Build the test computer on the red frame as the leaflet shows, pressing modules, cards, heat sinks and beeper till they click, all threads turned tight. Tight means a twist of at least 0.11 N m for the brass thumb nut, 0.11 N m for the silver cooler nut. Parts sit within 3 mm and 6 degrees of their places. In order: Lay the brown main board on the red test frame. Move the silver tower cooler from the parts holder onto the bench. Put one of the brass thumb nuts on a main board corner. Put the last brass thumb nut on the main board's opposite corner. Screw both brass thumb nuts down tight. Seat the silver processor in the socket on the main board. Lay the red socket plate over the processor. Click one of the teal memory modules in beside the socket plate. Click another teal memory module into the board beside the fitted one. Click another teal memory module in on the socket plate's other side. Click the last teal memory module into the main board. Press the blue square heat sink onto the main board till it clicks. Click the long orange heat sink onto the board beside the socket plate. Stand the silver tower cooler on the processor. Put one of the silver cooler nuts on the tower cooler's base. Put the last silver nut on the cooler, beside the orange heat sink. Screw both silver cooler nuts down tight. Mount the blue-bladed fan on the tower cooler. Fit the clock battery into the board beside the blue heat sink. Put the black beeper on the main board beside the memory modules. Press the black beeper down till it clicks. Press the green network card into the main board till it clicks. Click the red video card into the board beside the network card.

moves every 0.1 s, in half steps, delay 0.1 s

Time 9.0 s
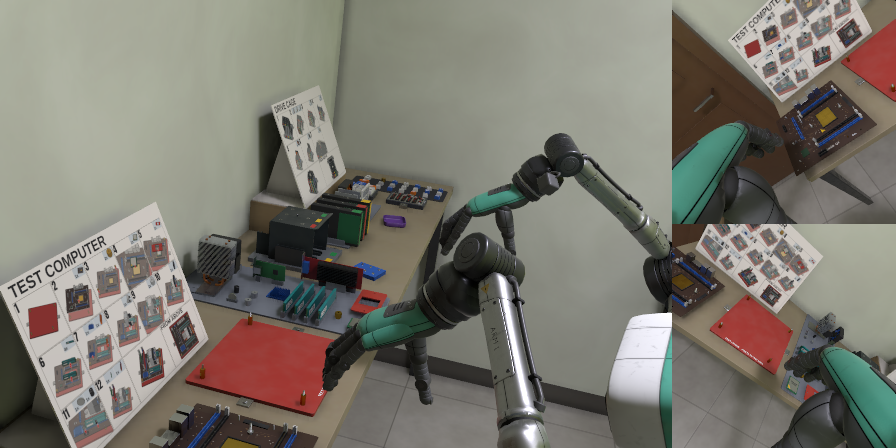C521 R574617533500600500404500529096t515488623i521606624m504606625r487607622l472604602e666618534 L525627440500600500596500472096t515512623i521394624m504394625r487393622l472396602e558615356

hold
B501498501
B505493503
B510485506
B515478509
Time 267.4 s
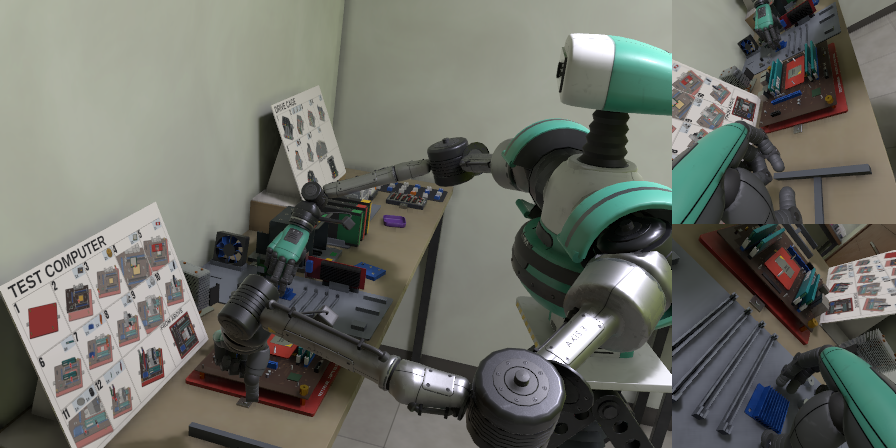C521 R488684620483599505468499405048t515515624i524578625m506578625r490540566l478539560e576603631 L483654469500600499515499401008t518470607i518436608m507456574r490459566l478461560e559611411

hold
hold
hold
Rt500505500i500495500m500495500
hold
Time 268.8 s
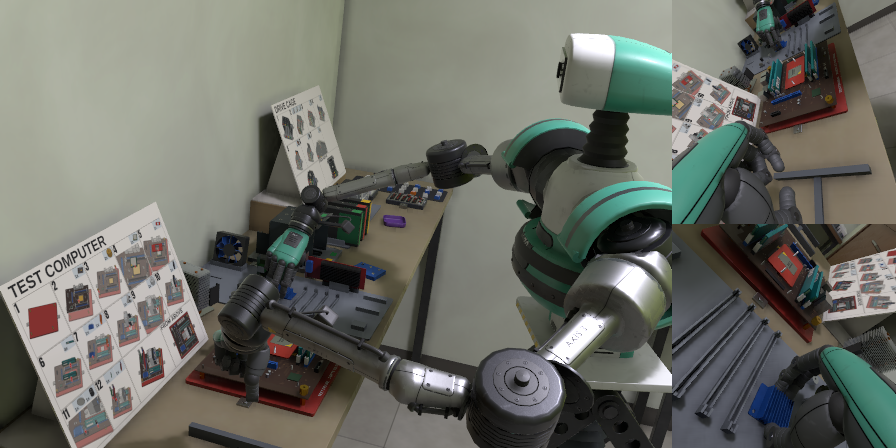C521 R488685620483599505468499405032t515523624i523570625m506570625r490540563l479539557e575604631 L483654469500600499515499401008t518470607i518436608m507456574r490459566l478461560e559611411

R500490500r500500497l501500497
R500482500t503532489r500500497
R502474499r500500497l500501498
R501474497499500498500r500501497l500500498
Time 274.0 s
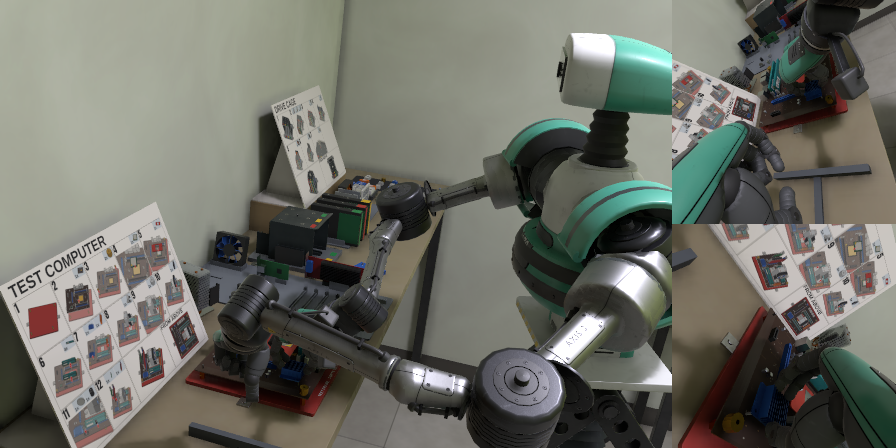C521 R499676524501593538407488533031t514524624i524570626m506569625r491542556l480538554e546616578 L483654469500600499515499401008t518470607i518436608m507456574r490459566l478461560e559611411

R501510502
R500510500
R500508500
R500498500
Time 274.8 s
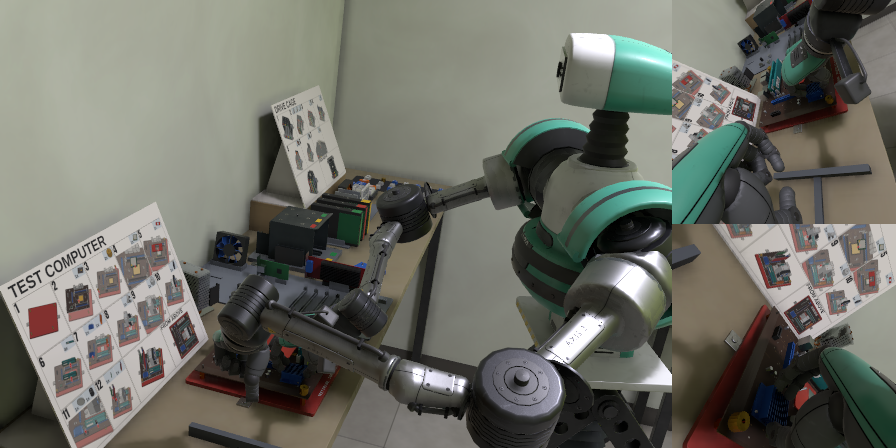C521 R499677524501593538407488533031t513524624i524570626m506569624r491542556l480538554e546617578 L483654469500600499515499401008t518470607i518436608m507456574r490459566l478461560e559611411

hold
R500502500
R500504500
R501506502
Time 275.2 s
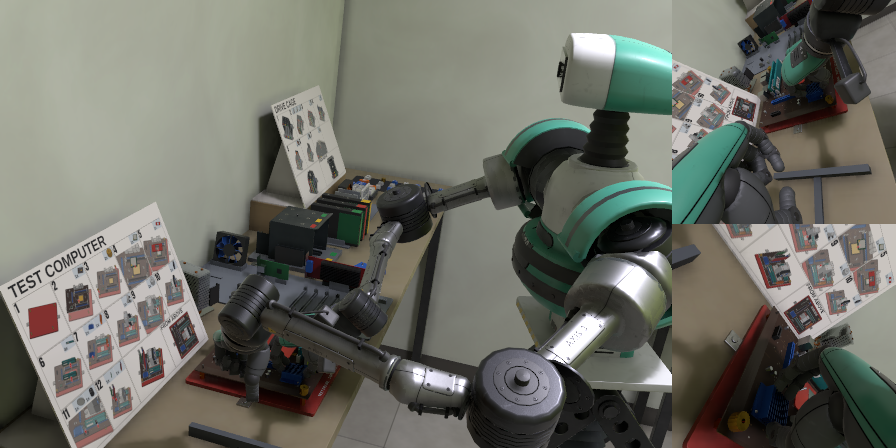C521 R499677524501593538407488533031t513524624i524570626m506569624r491542556l480538554e546617578 L483654469500600499515499401008t518470607i518436608m507456574r490459566l478461560e559611411

R501508502
R500500500
hold
hold
hold
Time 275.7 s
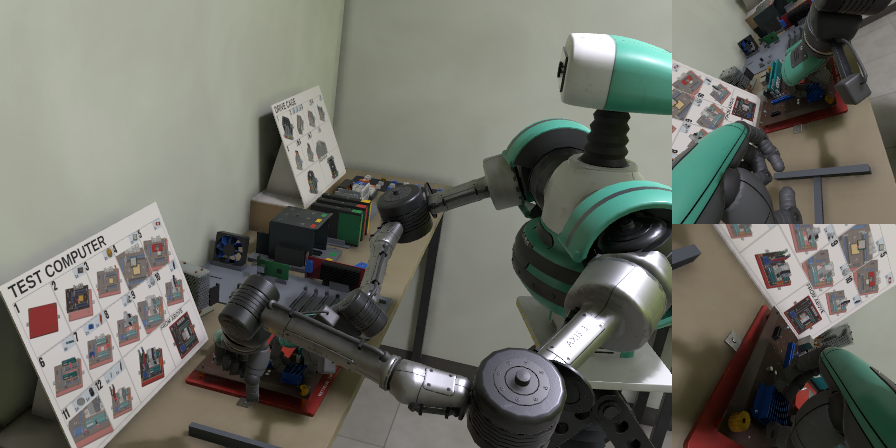C521 R499677524501593538407488533031t513524624i524570626m506570624r491542556l480538554e546617578 L483654469500600499515499401008t518470607i518436608m507456574r490459566l478461560e559611411

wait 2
R501504502
R502510503499498498500
R502514503
R502518503
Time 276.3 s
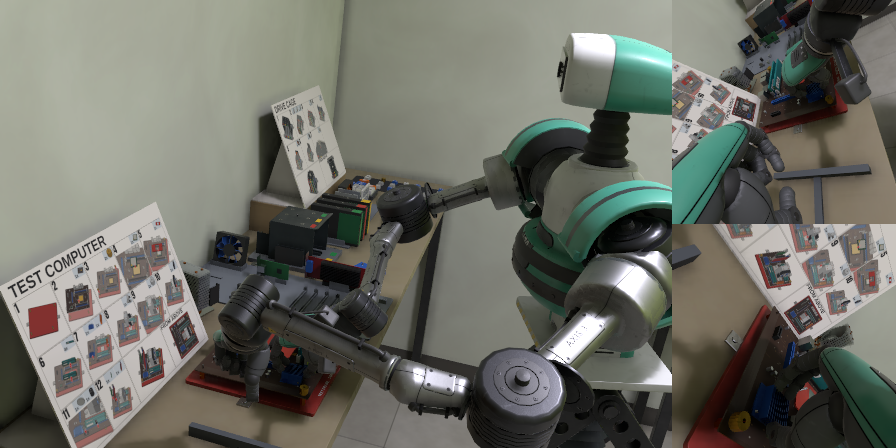C521 R499678524501593538406488533031t513524624i524570626m506570624r491542556l480538554e546617578 L484654469500600499515499401008t518470607i518436608m507456574r490459566l478461560e559610411

R502522503
R502524503501500497500
R501528504501500497500
R501532504l499499501
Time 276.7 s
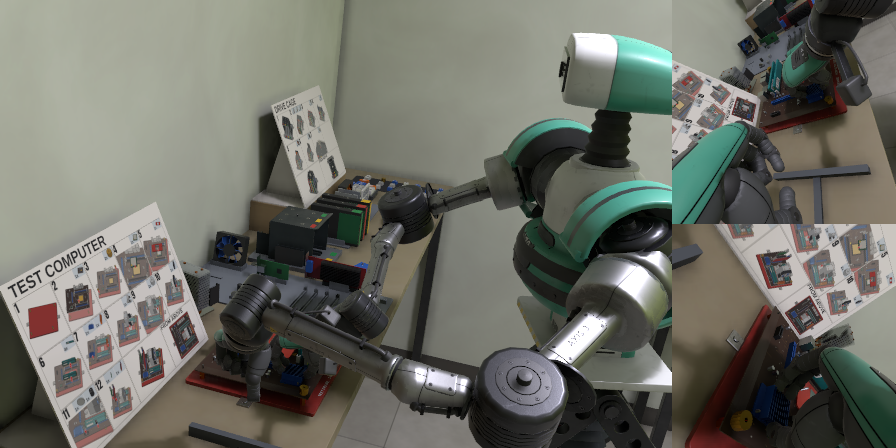C521 R499678524500592538406487533031t513524624i524570625m506570623r491542556l480538554e546618578 L484654469500600499515499401008t518470607i518436608m507456574r490459566l478461560e559610411

R501532504m500493499
R501530504l500500501
R501524504m501493499
R502514506i498484495
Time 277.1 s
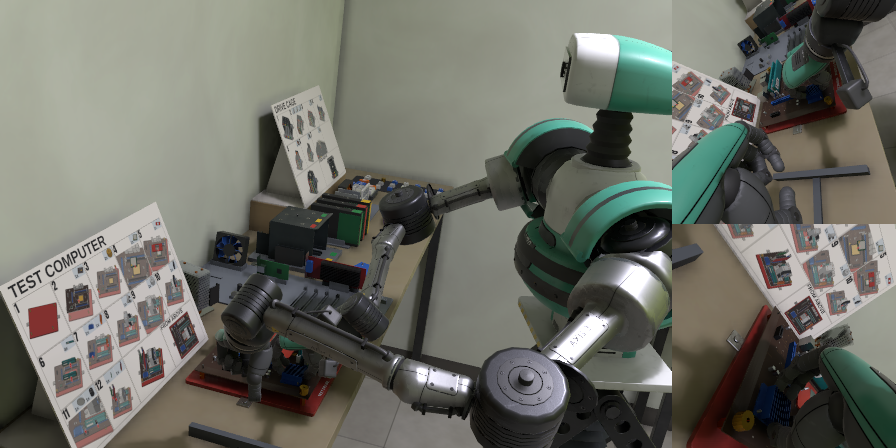C521 R499678524500592539407486533031t512525623i523571625m505571623r490542556l479538554e546618577 L484654469500600499515499401008t518470607i518436608m507456574r490459566l478461560e559611411

R502506506
R499502506
R498500504
hold
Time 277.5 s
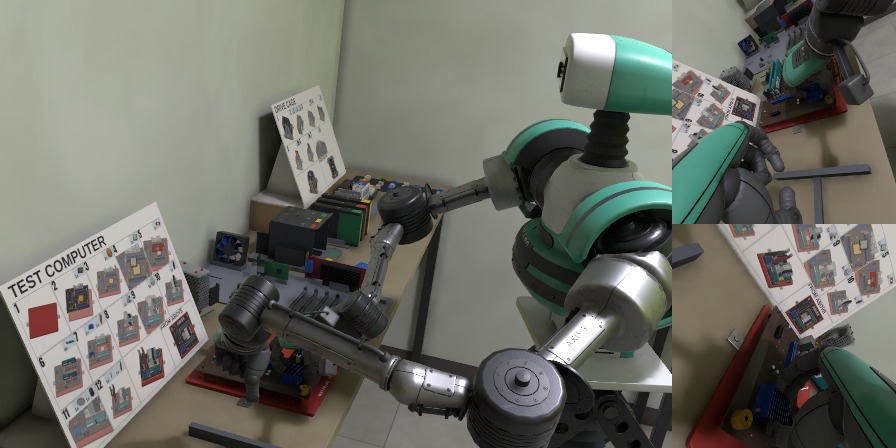C521 R499678524502592538406488532031t514525624i524571625m506571624r490542556l479538554e546618578 L483654469500600499515499401008t518470607i518436608m507456574r490459566l478461560e559611411

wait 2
R499502503t503523493i498487497m500494499
Rt501508498i499496499m500498499
Rt500499500i500501500m500501500
Rt500499500i500501500
Rt500499500i500502500m500503501
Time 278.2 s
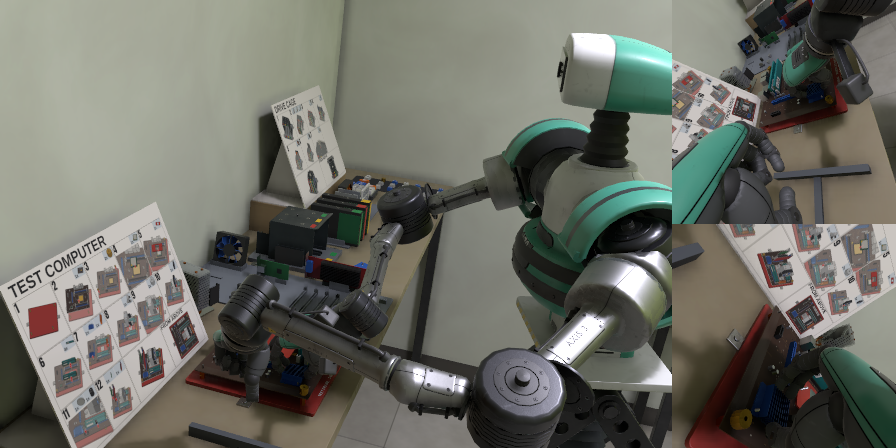C521 R499678524502592538406488533035t514522624i524573625m506571623r490542556l479538554e546618578 L483654469500600499515499401008t518470607i518436608m507456574r490459566l478461560e559611411

Rt500498500i500502500m500504501
Rt500497500i500504500m500505501
Rt500497500i500502500m500503500
Rt500497500m500501500r500500501
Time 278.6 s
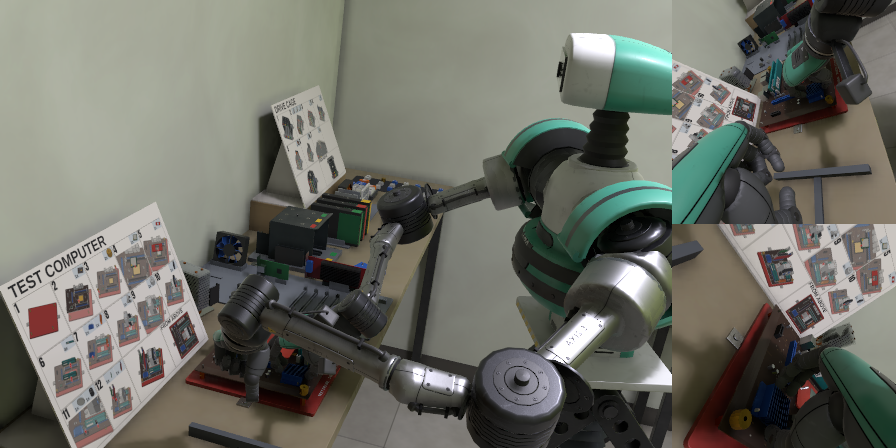C521 R499678525502592538406488533042t513519624i524576625m506576624r490542557l479538554e546618579 L483654469500600499515499401008t518470607i518436608m507456574r490459566l478461560e559611411

Rt501497500m500499500r500499504l500500502
Rm500500501
R500498500r500499506l500501504
hold
R500492500t501500501r499500504
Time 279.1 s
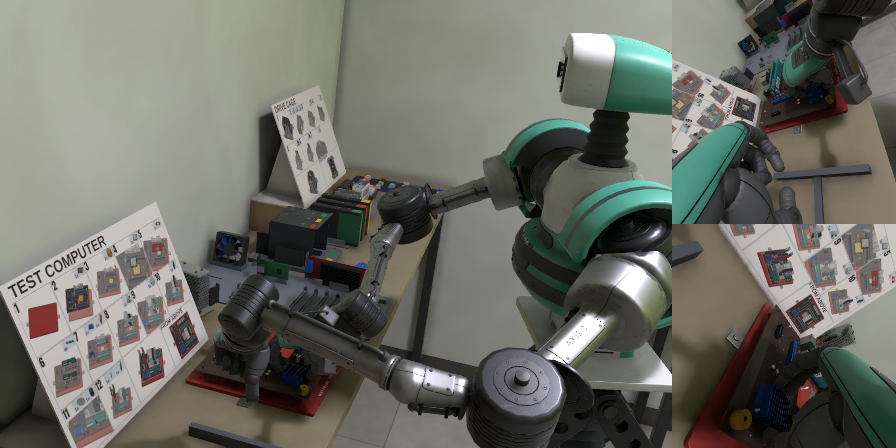C521 R499678525502593538406488533044t514517624i524576625m506576625r491540563l479539558e546618579 L483654469500600499515499401008t518470607i518436608m507456574r490459566l478461560e559611411

R500484500
R501476502r500500502l500500501
R501472502
R500480500
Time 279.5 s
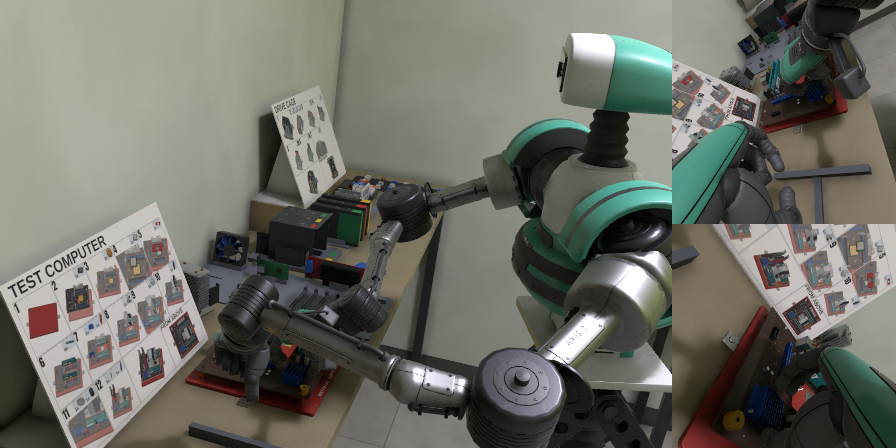C521 R499674525502593538406488533044t515517625i524576625m506576625r490540565l478539560e546616579 L483654469500600499515499401008t518470607i518436608m507456574r490459566l478461560e559611411

hold
hold
hold
Rt500499500i500502500
Rt500493501i499509502m499491497
